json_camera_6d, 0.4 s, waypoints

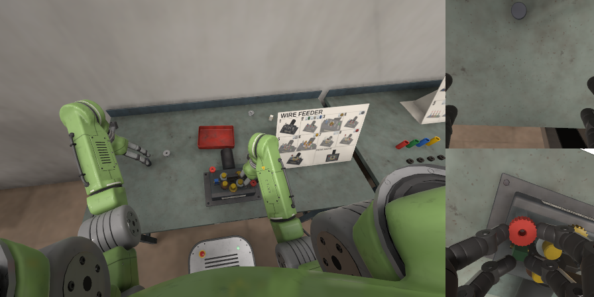R 123 129 745, 0 53 85, -88 40 -25, 21, tips 18 -15 145, 18 22 146, -18 11 147, -18 -12 147. L -369 49 679, 0 53 85, 99 -12 7, 126, tips 18 74 147, 18 -74 147, -18 -74 147, -18 74 147. Base. Head -8 58. Camera 824, 0 -53 -85
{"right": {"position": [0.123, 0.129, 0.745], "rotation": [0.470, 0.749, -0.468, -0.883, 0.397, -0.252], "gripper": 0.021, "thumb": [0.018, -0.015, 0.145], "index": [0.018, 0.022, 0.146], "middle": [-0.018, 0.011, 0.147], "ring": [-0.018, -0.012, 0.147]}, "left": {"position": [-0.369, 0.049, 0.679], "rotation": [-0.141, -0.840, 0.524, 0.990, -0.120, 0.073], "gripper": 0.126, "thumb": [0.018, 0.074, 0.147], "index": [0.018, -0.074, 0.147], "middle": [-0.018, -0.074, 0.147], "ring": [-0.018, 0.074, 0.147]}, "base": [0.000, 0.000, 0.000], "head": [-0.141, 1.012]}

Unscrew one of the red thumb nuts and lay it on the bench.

{"right": {"position": [0.121, 0.129, 0.744], "rotation": [0.505, 0.732, -0.458, -0.863, 0.426, -0.270], "gripper": 0.006, "thumb": [0.018, -0.003, 0.140], "index": [0.018, 0.012, 0.144], "middle": [-0.018, 0.012, 0.147], "ring": [-0.018, -0.012, 0.147]}, "left": {"position": [-0.369, 0.049, 0.679], "rotation": [-0.141, -0.840, 0.524, 0.990, -0.121, 0.072], "gripper": 0.126, "thumb": [0.018, 0.074, 0.147], "index": [0.018, -0.074, 0.147], "middle": [-0.018, -0.074, 0.147], "ring": [-0.018, 0.074, 0.147]}, "base": [0.000, 0.000, 0.000], "head": [-0.143, 1.009]}
